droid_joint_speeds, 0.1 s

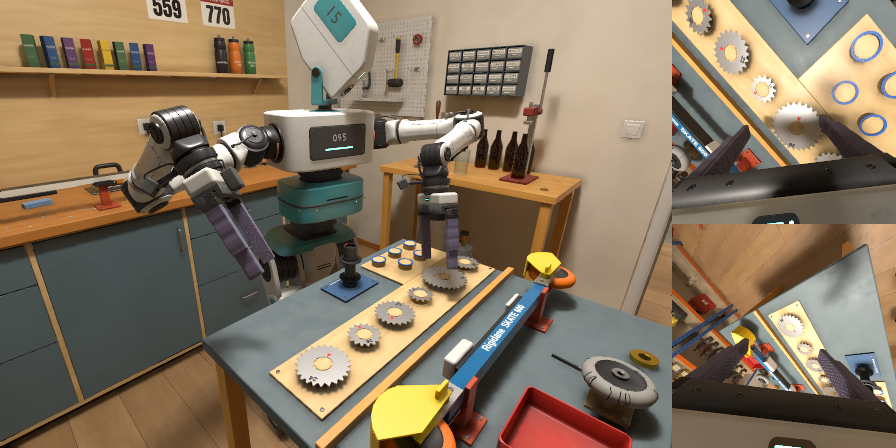R joints 43 70 -12 96 -92 91 -48, 514 -421 207, 48 30 -83, -82 50 -29, 128. L joints 99 25 -102 99 -96 71 -38, 512 52 77, 26 -11 -96, -88 38 -28, 128. Torso joints 362. Base. Camera 1025 -619 481, -77 53 -36, 57 82 0

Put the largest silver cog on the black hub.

[0.16, -0.17, -0.65, 0.11, -1.34, -0.11, 0.24, 0.00, -0.25, -0.27, -0.07, -0.86, 0.48, 0.39, -0.48, 0.00, 0.000, 0.000, 0.000, 0.00]
